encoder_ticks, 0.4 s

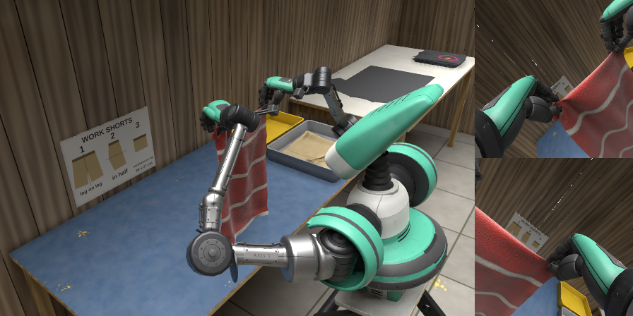R joints 94 34 -35 118 45 -104 45, 495 -120 499, 52 5 -85, 84 10 53, 1, tips 14 36 125, 22 51 126, 2 53 127, -13 47 122, -28 49 110. L joints 106 51 -50 115 71 -76 39, 495 103 505, 48 -22 -85, -77 36 -53, 0, tips 17 -37 124, 22 -52 126, 2 -50 126, -12 -47 122, -28 -49 109. Torso joints 236. Base. Camera -247 927 1035, 55 -67 -50, -78 -62 -3
3118,2439,1651,3393,2558,860,2555,1,14,36,125,22,51,126,2,53,127,-13,47,122,-28,49,110,3251,2628,1484,3359,2853,1178,2493,0,17,-37,124,22,-52,126,2,-50,126,-12,-47,122,-28,-49,109,236,0,0,2048

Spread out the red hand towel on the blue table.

3120,2435,1647,3391,2555,859,2556,0,21,78,102,18,26,113,5,38,119,-13,47,122,-28,49,110,3248,2633,1486,3359,2856,1181,2490,0,20,-76,102,18,-26,112,6,-37,119,-12,-47,122,-28,-49,109,236,-29,-79,2049
